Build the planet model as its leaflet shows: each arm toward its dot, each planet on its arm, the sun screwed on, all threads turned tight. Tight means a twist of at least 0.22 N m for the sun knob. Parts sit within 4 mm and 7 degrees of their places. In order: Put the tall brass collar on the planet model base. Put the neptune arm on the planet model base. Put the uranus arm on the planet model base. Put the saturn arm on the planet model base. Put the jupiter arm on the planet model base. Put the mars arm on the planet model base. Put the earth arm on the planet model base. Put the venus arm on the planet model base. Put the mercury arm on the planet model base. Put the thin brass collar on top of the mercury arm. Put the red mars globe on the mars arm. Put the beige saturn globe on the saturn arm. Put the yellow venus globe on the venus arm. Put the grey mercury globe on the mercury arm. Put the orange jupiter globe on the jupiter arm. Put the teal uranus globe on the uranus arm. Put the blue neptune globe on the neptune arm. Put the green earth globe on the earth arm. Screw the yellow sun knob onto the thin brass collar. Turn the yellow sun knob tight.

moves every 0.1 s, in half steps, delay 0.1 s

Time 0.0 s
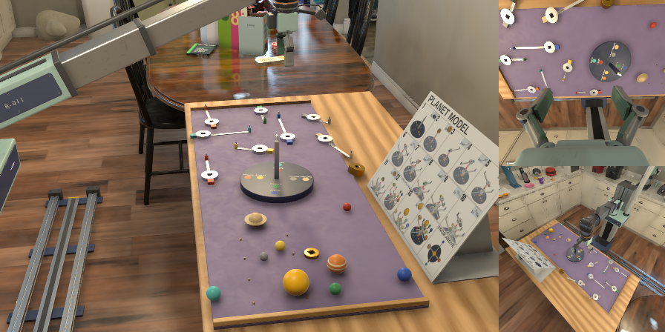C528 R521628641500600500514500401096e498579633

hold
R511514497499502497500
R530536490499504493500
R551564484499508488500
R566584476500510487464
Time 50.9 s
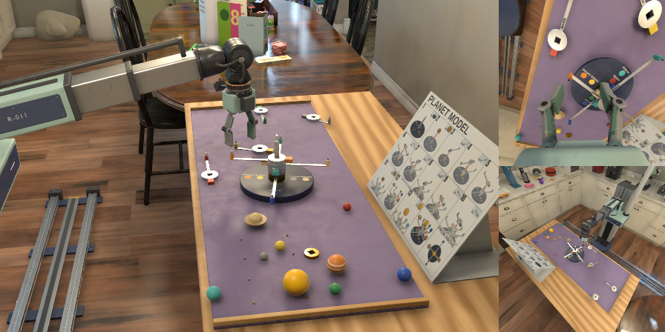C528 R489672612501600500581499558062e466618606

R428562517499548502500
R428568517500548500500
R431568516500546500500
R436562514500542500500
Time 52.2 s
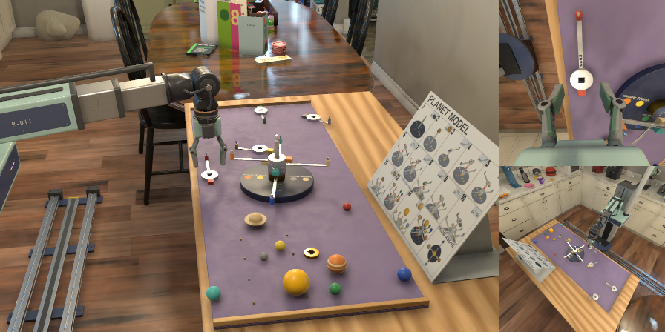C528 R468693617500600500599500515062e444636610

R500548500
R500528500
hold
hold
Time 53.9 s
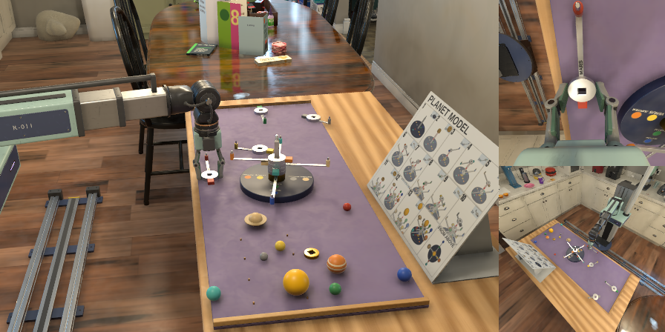C528 R468701618500600500599500515047e444644610

R505438498500502500500
R515402497500504500500
R529384492500506500500
R543378491500506500500
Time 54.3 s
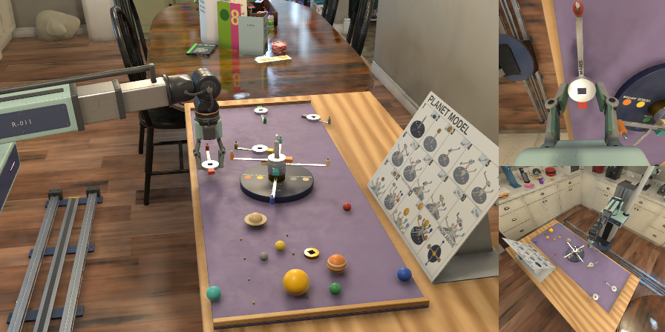C528 R469690617500600500599500514047e444637610

R554380487500508500500
R574394482500510500500
R592410478500514500500
R609426473500518500500
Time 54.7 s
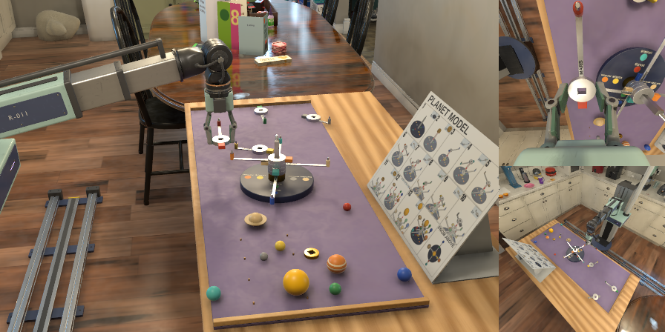C528 R479671615501600500600499509047e453620609

R616436472500518500500
R621450470500520500500
R623464471500520500500
R615486474500518500500
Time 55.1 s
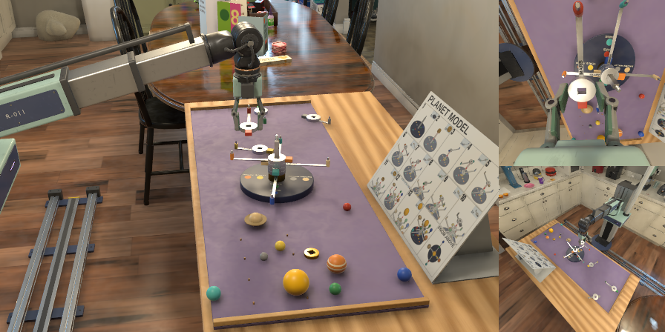C528 R498660610500600500600500498047e472609605

R598502476498516499500
R564508486
R531506491
hold
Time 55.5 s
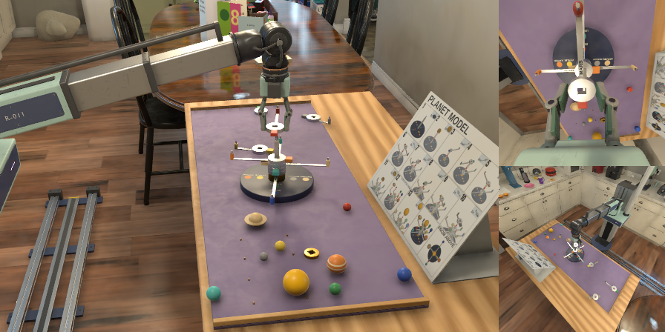C528 R513660606500600500599500490047e489608602

hold
hold
hold
R499514502
R499526502
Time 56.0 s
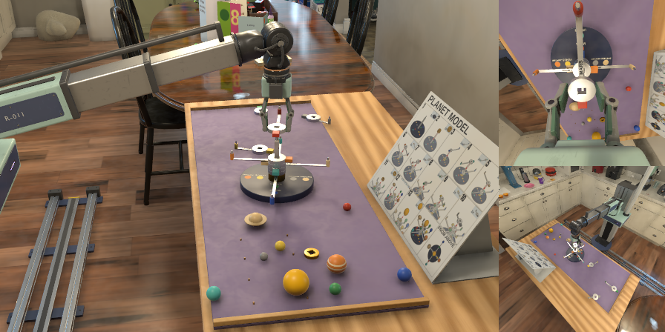C528 R514660606500600499599500490047e489608602

R499536502502500501500
R500536500
R500536500
R500536500
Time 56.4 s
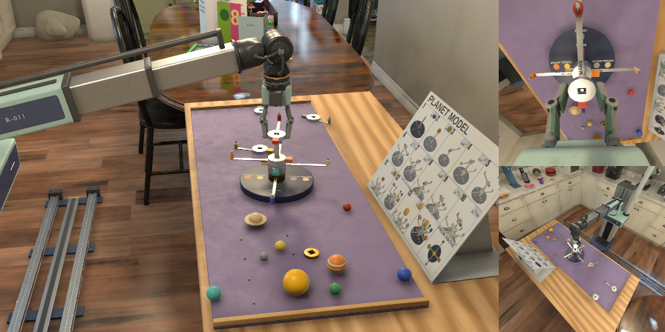C528 R514666606500600500599500489047e489612602

R500552500
R500568500
R500566500
R500550500
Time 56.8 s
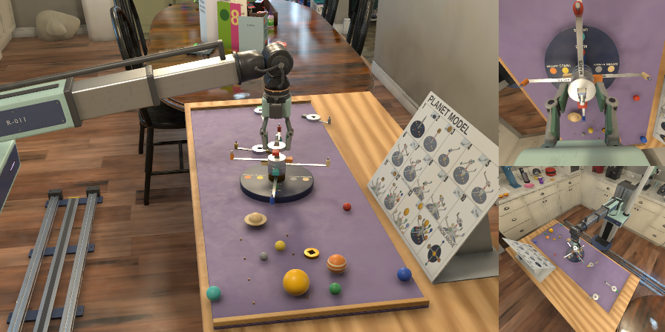C528 R514675606500600500599500490047e489620602

R500526500
hold
R500502500
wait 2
R500502500500500500515
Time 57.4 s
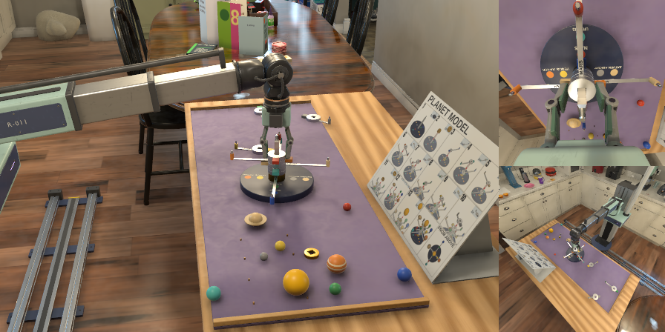C528 R514680606500600500599500490047e489625602

hold
hold
hold
hold
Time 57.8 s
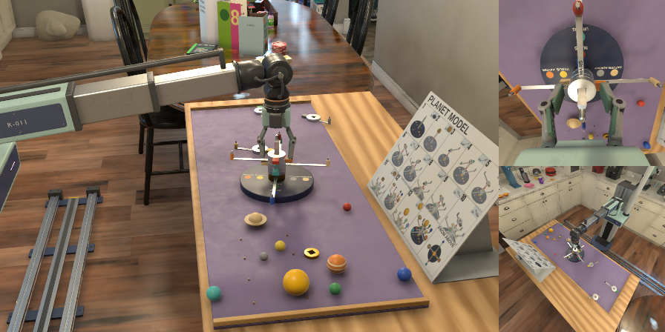C528 R514680606500600500599500490062e489625602

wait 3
R500468504
R499438515
R497430550500502500500
R493444588500506500500
R491468622500508500500
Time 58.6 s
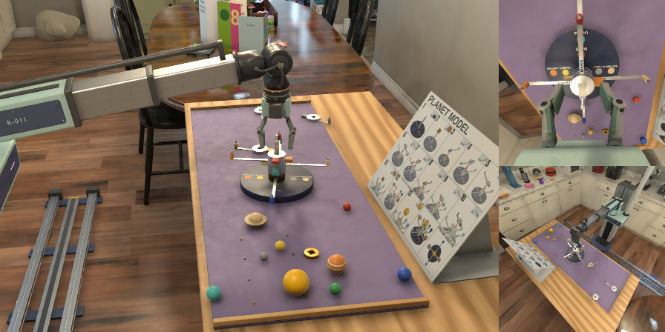C528 R514672609500600500599500489062e489619604

R490482637500510500500
R488496642500510500500
R489508643500510500500
R490518641500508500500
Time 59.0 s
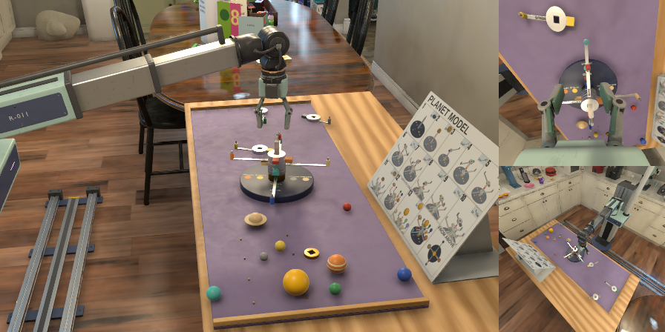C528 R512668630500600500599500484062e488615623

R491526639500510500500
R489530639502510501500
R489532639502510501500
R489532639502508501500
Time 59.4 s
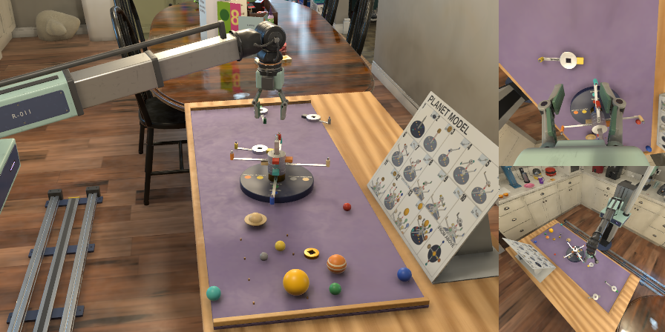C528 R511672654500600499598500479062e488618644

R489534639500508500500
R489534639500508500500
R489534639500510500500
R489532639502510501500
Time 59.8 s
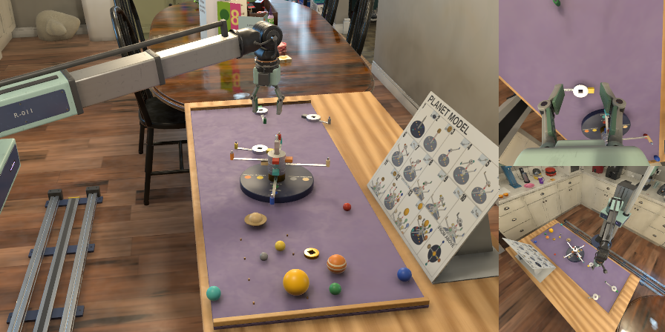C528 R509677677500600499596500474062e487623665

R489534639502510501500
R489534639503508499500
R489532639501508498500
R489532639500508500500
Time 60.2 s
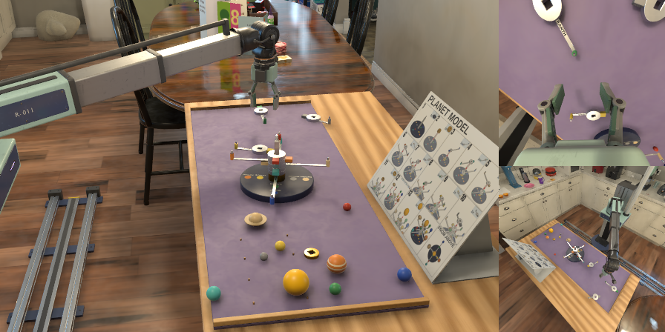C528 R507683700500600500595500468062e487628686

R490532637500510500500
R491532626500508500500
R493526606500508500500
R493516571
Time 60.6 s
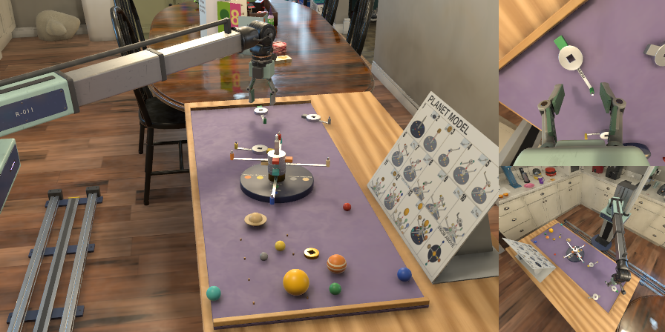C528 R506689723500600499593500463062e487633708

hold
R499502511
hold
hold
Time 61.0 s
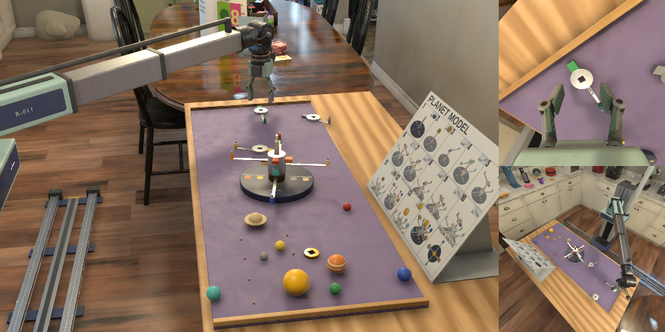C528 R505691732500600499592500461062e486635716

R500528500
R500554500502500501492
R499562502
R500550500
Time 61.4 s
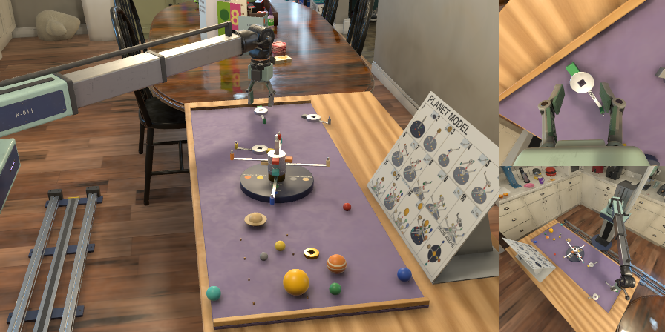C528 R505696732500600500592500461056e486638716

R500526500
hold
hold
R500500500500500500494
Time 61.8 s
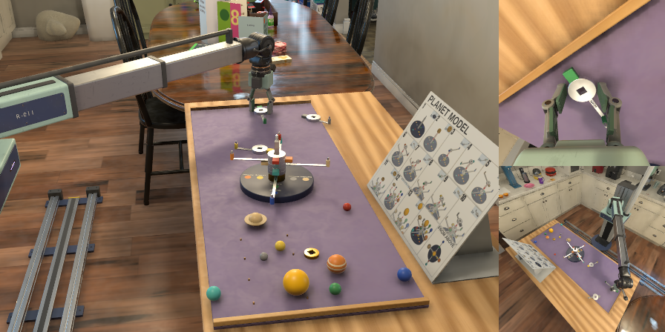C528 R505701732499600500592501461054e487644716

hold
hold
hold
R500500500500500500460
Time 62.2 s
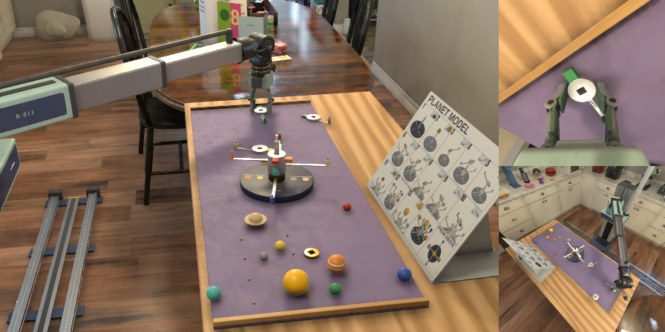C528 R505700732500600500592501461048e487644716

R500500500500500500460
R500500500500500500490
R500502500500500500490
R500502500501500498490
hold
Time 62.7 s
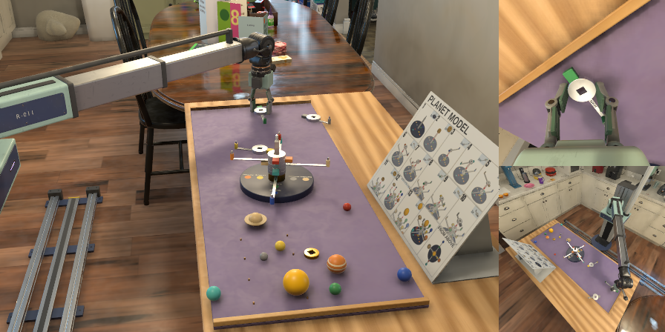C528 R505700732499600500592501461047e487644716

hold
hold
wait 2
R501470494
R501440480
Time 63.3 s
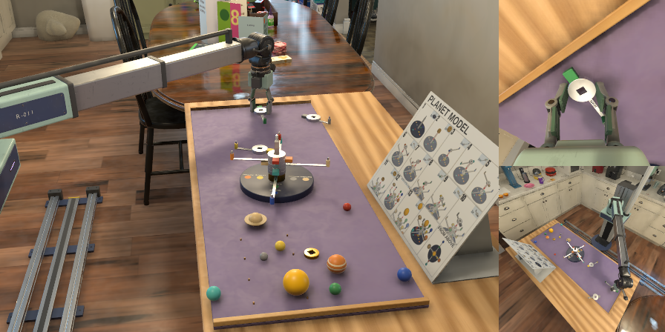C528 R505700732500600501592500461047e486644716

R504422444500504500500
R506426406500506500500
R509440378499508502500
R510446366500506500500
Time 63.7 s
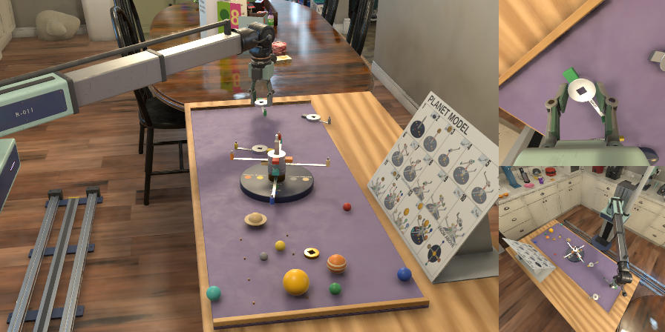C528 R506689722500600501591500459047e486634709

R510450363500506500500
R510452363498506499500
R510454363498508499500
R510452363500508500500
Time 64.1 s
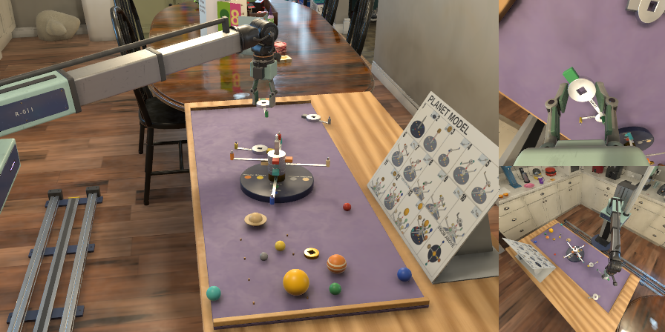C528 R508681699500600501590500456047e487627688

R511454361500508500500
R510454363499508502500
R510452363499508502500
R510452363
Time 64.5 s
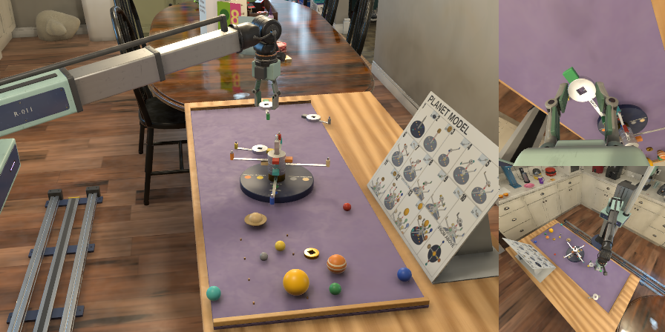C528 R509673676500600501588500452047e487620666

R511452361500506500500
R510452363498508499500
R510452363498508499500
R510456363498508499500
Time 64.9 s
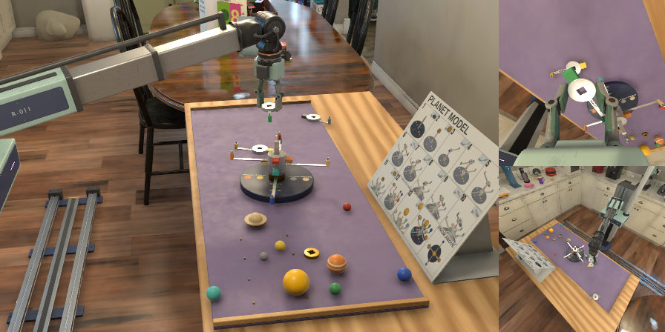C528 R511665653500600501586500448047e488613646

R511458361500508500500
R510466359500508500500
R510480359500508500500
R511494360500508500500
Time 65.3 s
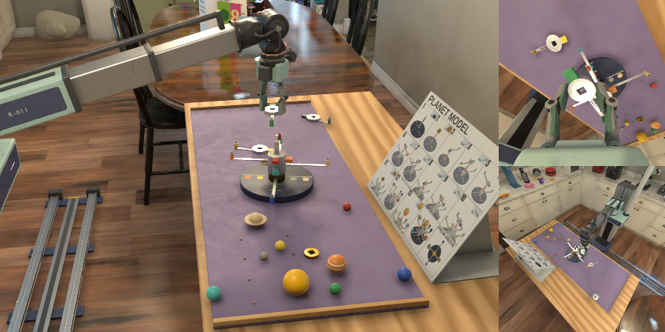C528 R512658630500600501583500444047e489607625

R509508372
R509518390498506499500
R505516429
hold
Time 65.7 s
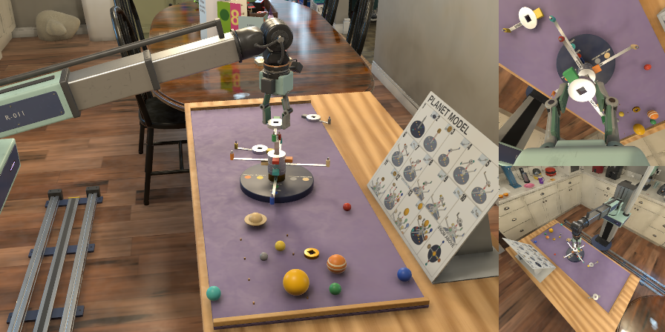C528 R514659609500600501581500441047e489607605

R501502489
hold
hold
R500514500
R499526502499500502500
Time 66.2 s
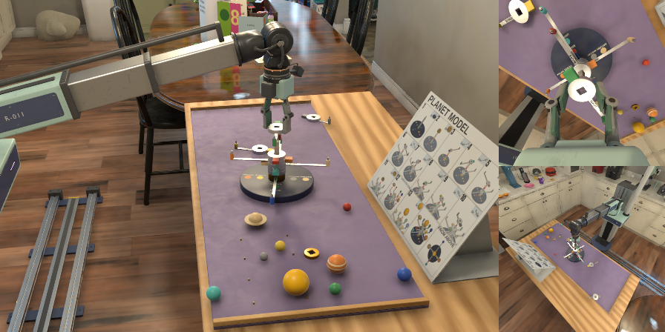C528 R514660606501600500581500441047e489608602

R500536500
R500536500
R500536500
R500534500
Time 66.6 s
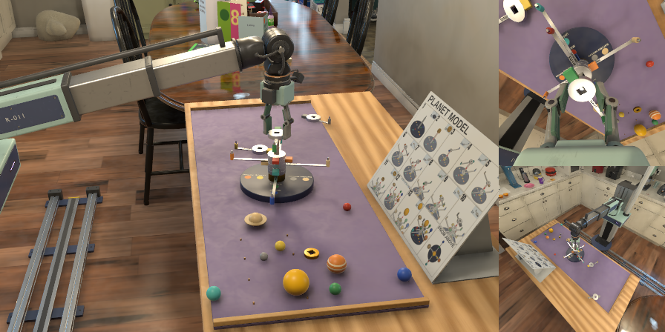C528 R514665606500600500581500441047e490612602

R500542500
R500550500
R500548500
R500538500
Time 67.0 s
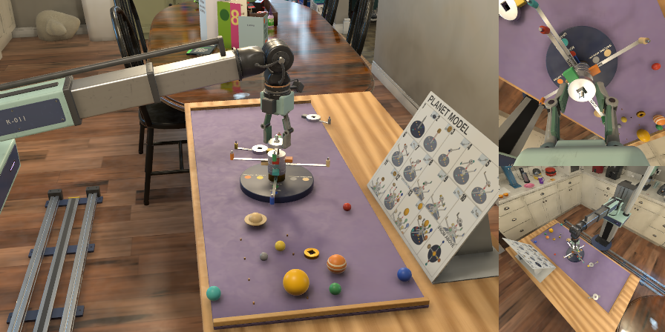C528 R514672606500600500581500441047e490618602

R500522500
hold
hold
hold
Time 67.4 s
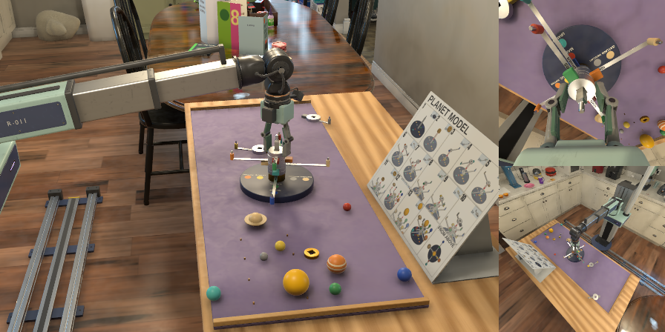C528 R514677606500600500581500441047e490623602

R500502500500500500515
hold
hold
hold
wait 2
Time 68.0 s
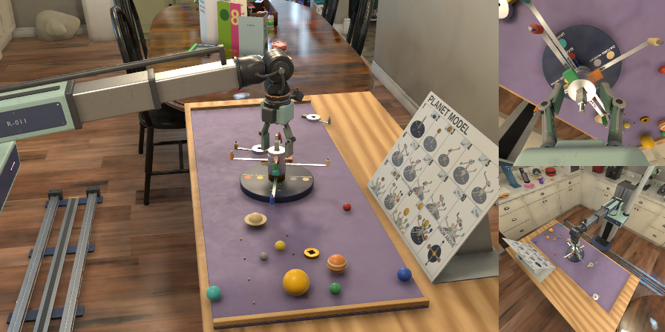C528 R514677606500600500581500441062e490623602

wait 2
R499468502
R496434507500504500500
R493404526500514500500
R489398548500524500500
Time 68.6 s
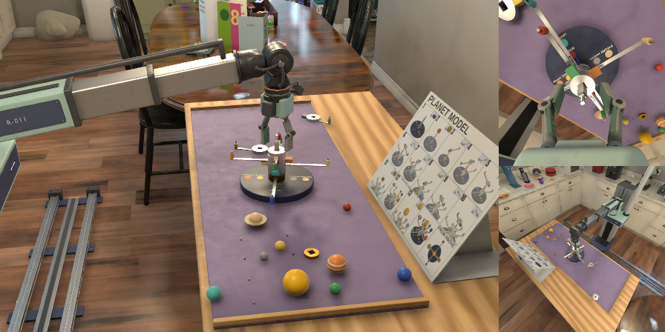C528 R514671607500600500580500440062e490619602

R485426573500536500500
R481462589500542500500
R479504597500548500500
R480526600500548500500
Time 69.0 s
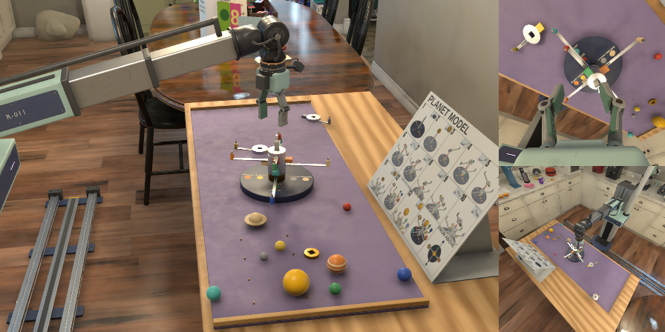C528 R511659619500600500566500425062e488607611

R480538600500550500500
R480546600502550501500
R479560597502548501500
R478576595500546500500
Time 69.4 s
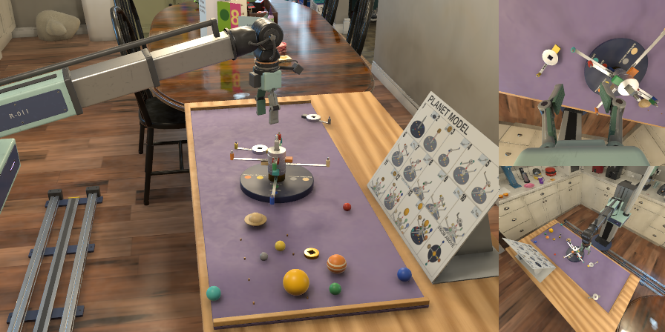C528 R508666636500600500542500409062e485612626

R480594591500544500500
R483604586500542500500
R486600576501538498500
R486586562501532498500
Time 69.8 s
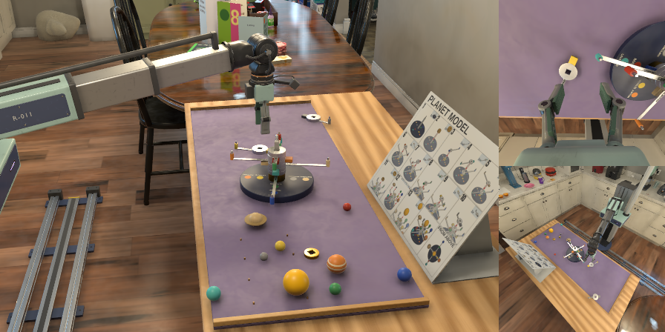C528 R505681651500600499517500402062e482625640

R491558540500520500500
R494530520502510501500
R499510506
hold
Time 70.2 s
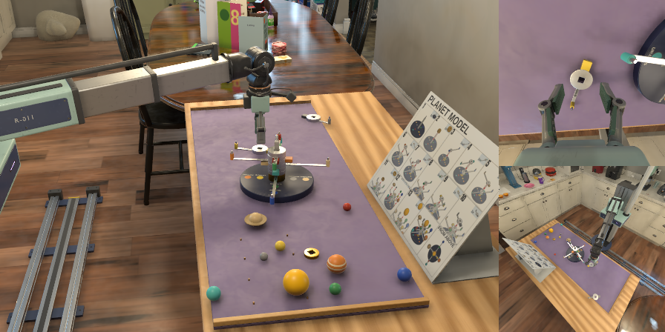C528 R503691657500600500506500400062e481635647

hold
R500526500
R498552499500500500492
R498562499
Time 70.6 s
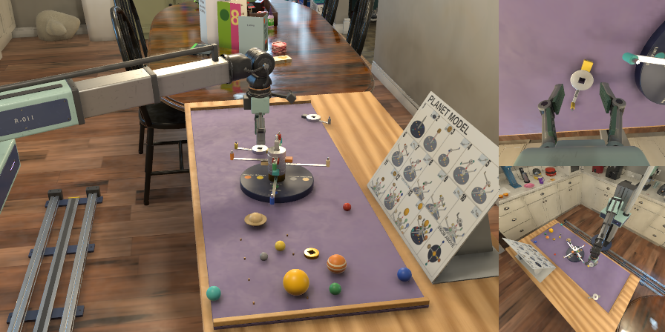C528 R503692657500600500506500400062e481636647

R498550499
R500526500
R500512500
hold
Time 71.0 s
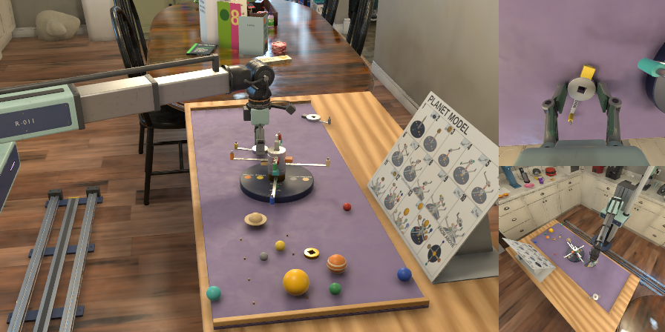C528 R503700657500600500506500400054e481643647

R500502500500500500494
R500500500
R500500500500500500460
R500500500500500500490
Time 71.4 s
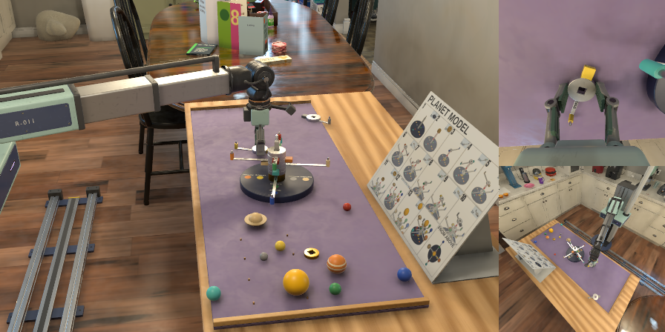C528 R503701657500600500506500400048e481644647

R500500500500500500490
R500500500500500500490
hold
hold
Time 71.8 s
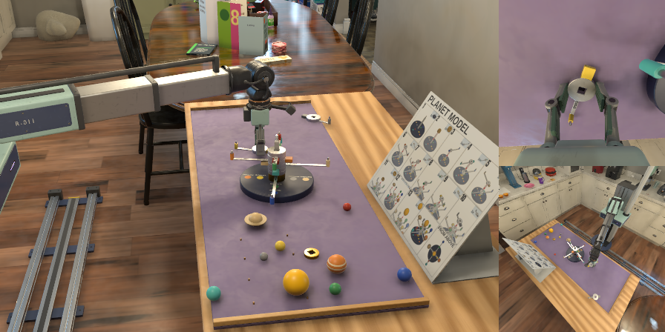C528 R503701657500600500506500400047e481644647

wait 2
R502468496
R502436492
R506400476500498500500
R508384459500496500500
R511382438500494500500
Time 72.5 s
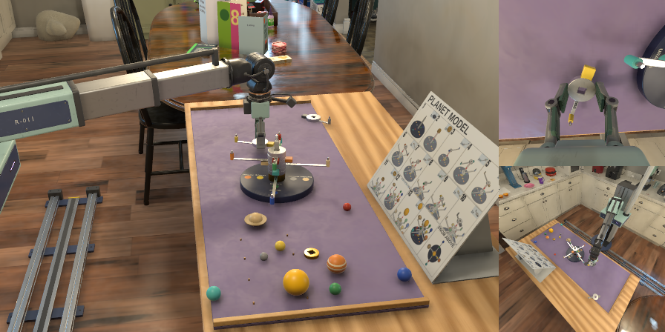C528 R504692656500600500506500400047e481636646

R514388424500492500500
R519398411500490500500
R523410399500490500500
R524422388500488500500
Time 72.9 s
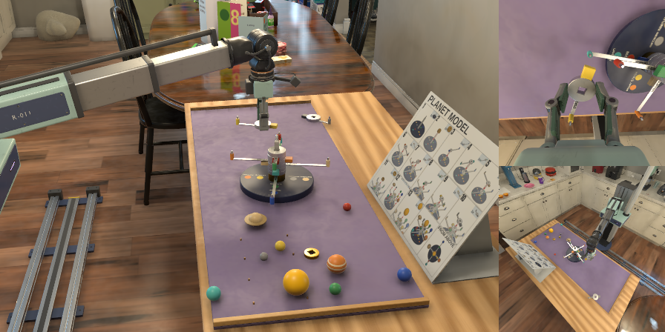C528 R506673645500600500510500401047e483619635

R526434380500488500500
R526448374498486499500
R527462372497488501500
R525484382497488501500
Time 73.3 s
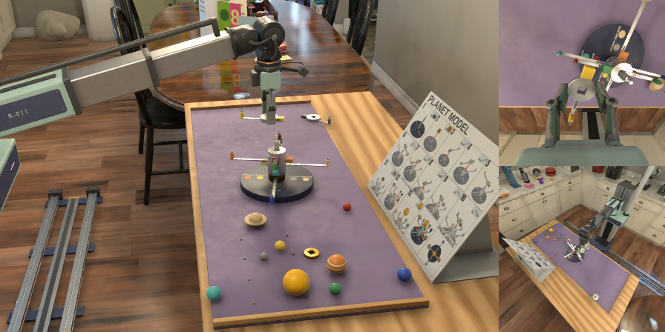C528 R510661625500600501517501402047e486609618

R521502398500490500500
R514508433
R507506465500496500500
hold
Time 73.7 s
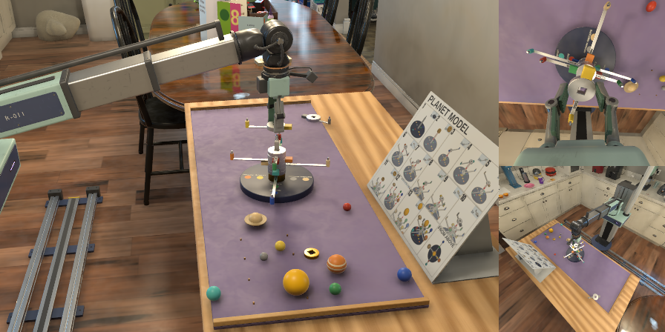C528 R513660607500600501523501403047e489608603

hold
hold
R500514500
R500528500
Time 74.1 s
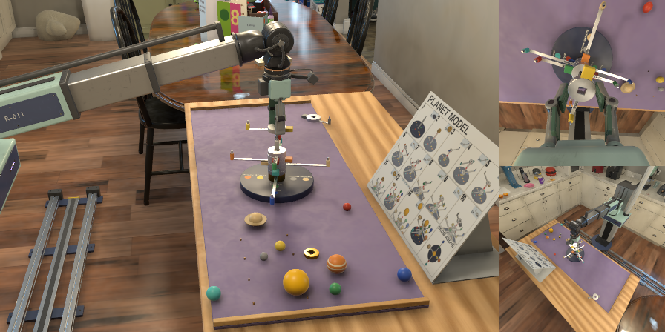C528 R514660606500600500524500403047e490608601

R500538500
R500538500
R500534500
R500532500
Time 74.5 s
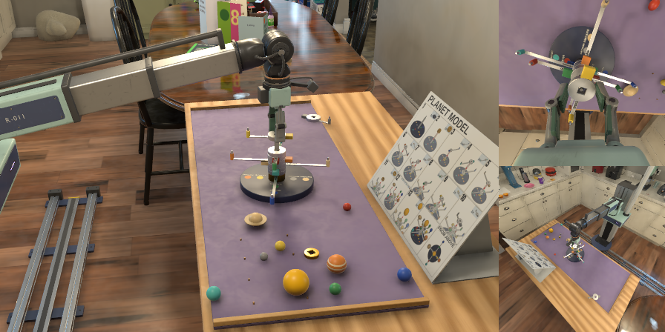C528 R514666606500600500524500403047e490613601

R500530500
R500530500
R500530500
R500528500
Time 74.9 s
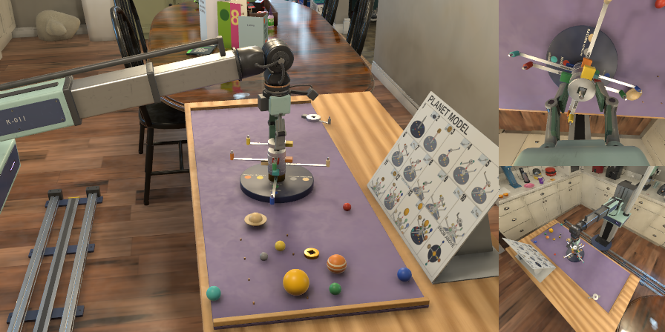C528 R514671606500600500524500403047e490617601

R500520500
hold
hold
R500502500500500500515
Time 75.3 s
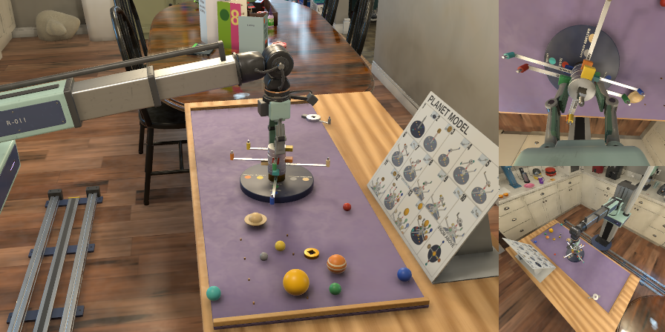C528 R514674606500600500524500403047e490620602

hold
hold
hold
hold
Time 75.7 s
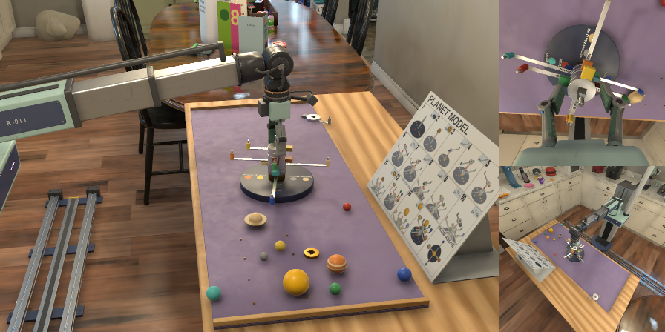C528 R514674606500600500524500403062e490621602

hold
R499468502
R503438508501502498500
R509412531502504496500
R519412559501508494500
R529444592502512492500
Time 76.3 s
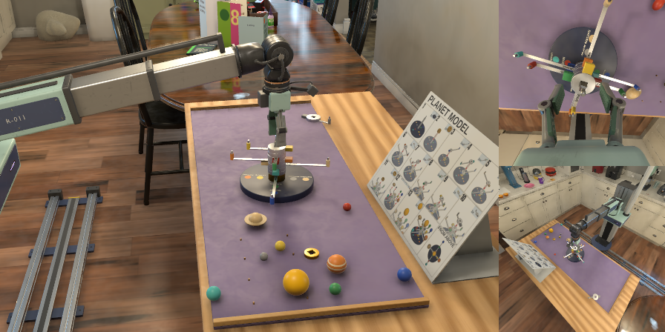C528 R514666607501600501523500403062e490614603

R537478611501514489500
R540512624502516487500
R541530627502516487500
R539538626502518487500
